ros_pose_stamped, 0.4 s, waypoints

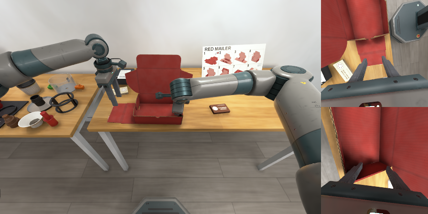R 609 -98 64, 55 -11 -83, 81 -17 56, 92. L 597 226 119, -1 -3 -100, -100 4 1, 57. Base. Head 0 46. Camera 131 1 545, 69 0 -72, 0 -100 0
right_pose: {position: {x: 0.6088, y: -0.0977, z: 0.0637}, orientation: {x: 0.741, y: 0.605, z: 0.185, w: 0.225}}
right_gripper: {position: 0.0915}
left_pose: {position: {x: 0.5969, y: 0.2258, z: 0.1185}, orientation: {x: 0.693, y: -0.721, z: 0.007, w: 0.016}}
left_gripper: {position: 0.0565}
base: {forward: 0.0000, left: 0.0000, turn_left: 0.000}
head: {pan: 0.000, tilt: 0.805}

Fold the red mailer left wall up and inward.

right_pose: {position: {x: 0.6099, y: -0.0968, z: 0.0472}, orientation: {x: 0.743, y: 0.617, z: 0.165, w: 0.200}}
right_gripper: {position: 0.0898}
left_pose: {position: {x: 0.6105, y: 0.3083, z: 0.0615}, orientation: {x: 0.647, y: -0.762, z: -0.021, w: 0.020}}
left_gripper: {position: 0.0595}
base: {forward: -0.0001, left: 0.0000, turn_left: 0.000}
head: {pan: -0.001, tilt: 0.804}
